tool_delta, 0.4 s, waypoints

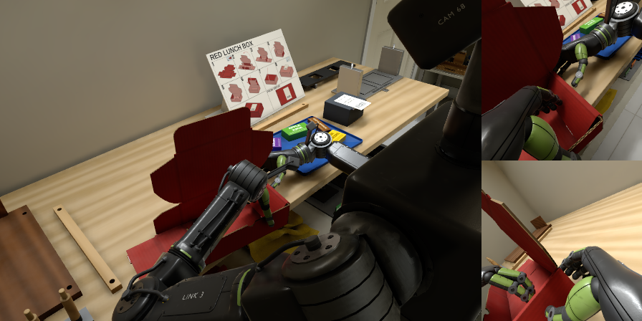R 41 629 782, -47 30 -83, -87 -1 49, 59, tips 15 9 124, 21 83 125, 4 84 125, -12 84 122, -28 87 109. L 43 623 664, 29 96 6, 29 -3 -96, 85, tips 14 2 124, 20 -99 125, 4 -97 125, -12 -98 122, -28 -97 106. Base. Camera 1482, -1 58 82, 100 3 0

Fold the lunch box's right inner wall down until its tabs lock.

R500500500500500500499t500500500i500500501m500499500r501500500l499499500 L511502526494503488499t500500501i500502500m500499500r500500500l500498500 B500500500
